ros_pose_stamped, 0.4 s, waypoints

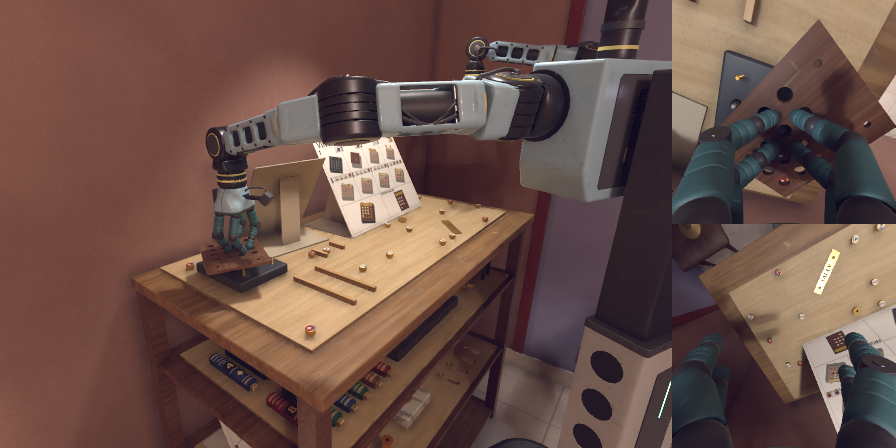R 552 -141 305, 0 0 -100, 0 100 0, 112, tips 19 -66 131, 19 66 131, -19 66 131, -19 -66 131. L 381 642 94, 0 -1 -100, -68 73 -1, 9, tips 19 13 129, 19 -12 130, -19 -12 130, -19 13 130. Base. Camera -429 790 418, 86 -40 -33, -43 -90 0
right_pose: {position: {x: 0.5515, y: -0.1413, z: 0.3053}, orientation: {x: 0.001, y: 1.000, z: -0.001, w: 0.000}}
right_gripper: {position: 0.1117}
right_thumb: {thumb_x: 0.0186, thumb_y: -0.0658, thumb_z: 0.1312}
right_index: {index_x: 0.0186, index_y: 0.0657, index_z: 0.1312}
right_middle: {middle_x: -0.0186, middle_y: 0.0657, middle_z: 0.1312}
right_ring: {ring_x: -0.0186, ring_y: -0.0657, ring_z: 0.1312}
left_pose: {position: {x: 0.3808, y: 0.6416, z: 0.0938}, orientation: {x: 0.368, y: -0.930, z: 0.005, w: 0.004}}
left_gripper: {position: 0.0093}
left_thumb: {thumb_x: 0.0191, thumb_y: 0.0130, thumb_z: 0.1295}
left_index: {index_x: 0.0186, index_y: -0.0125, index_z: 0.1296}
left_middle: {middle_x: -0.0186, middle_y: -0.0120, middle_z: 0.1295}
left_ring: {ring_x: -0.0186, ring_y: 0.0131, ring_z: 0.1298}
base: {forward: 0.0000, left: 0.0000, turn_left: 0.000}

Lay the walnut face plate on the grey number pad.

right_pose: {position: {x: 0.5519, y: -0.1413, z: 0.3051}, orientation: {x: 0.001, y: 1.000, z: 0.000, w: -0.001}}
left_pose: {position: {x: 0.4050, y: 0.6737, z: 0.0791}, orientation: {x: 0.578, y: -0.816, z: -0.001, w: -0.003}}
left_gripper: {position: 0.0000}
left_thumb: {thumb_x: 0.0182, thumb_y: 0.0040, thumb_z: 0.1255}
left_index: {index_x: 0.0186, index_y: 0.0025, index_z: 0.1227}
left_middle: {middle_x: -0.0186, middle_y: 0.0030, middle_z: 0.1225}
left_ring: {ring_x: -0.0186, ring_y: -0.0028, ring_z: 0.1227}
base: {forward: -0.0001, left: -0.0002, turn_left: 0.000}
